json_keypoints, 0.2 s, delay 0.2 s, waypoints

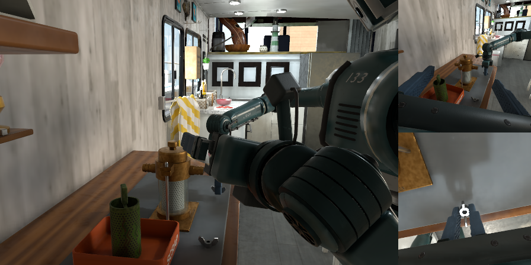R 426 -220 948, -1 -1 -100, 11 -99 1, 17. L 323 257 1208, 52 -85 -7, -83 -49 -26, 110. Base. Camera 258 666 1316, 25 -95 -20, -97 -25 0
{"right": {"points": [426.8, -219.2, 1068.1, 423.7, -201.9, 948.0, 427.8, -238.3, 948.2]}, "left": {"points": [260.4, 359.3, 1216.2, 269.4, 225.5, 1190.7, 377.3, 289.4, 1224.9]}, "base": [0.0, 0.0, 0.000]}

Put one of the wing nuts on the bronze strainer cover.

{"right": {"points": [430.4, -217.5, 1202.2, 429.2, -208.5, 1082.1, 431.4, -228.7, 1082.3]}, "left": {"points": [260.2, 359.4, 1216.3, 269.2, 225.7, 1190.8, 377.1, 289.5, 1225.1]}, "base": [-0.3, 0.1, 0.000]}
